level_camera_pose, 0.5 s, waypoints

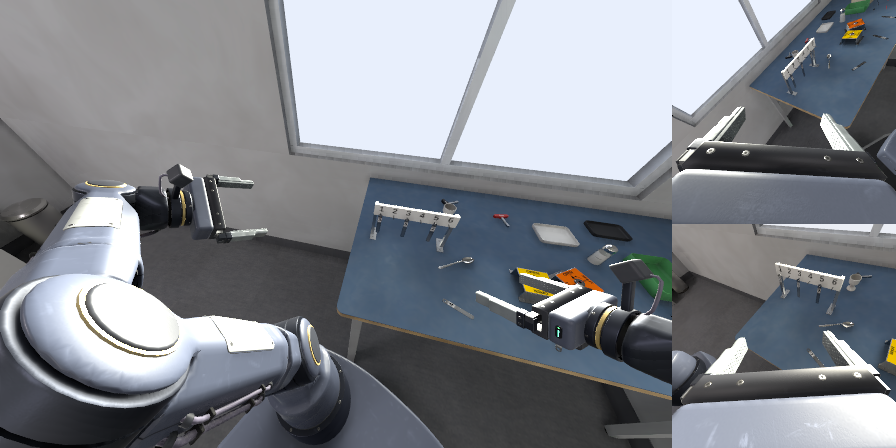R 324 391 210, -34 57 75, 93 7 36, 110. L -181 326 369, 72 46 52, 35 42 -84, 110. Base. Camera 682, 0 71 70, 100 0 0
R581598302466557575593507536110 L455582342572546552535542416110 B500500500

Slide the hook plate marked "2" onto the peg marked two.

R581598302467557575593507536110 B547433609
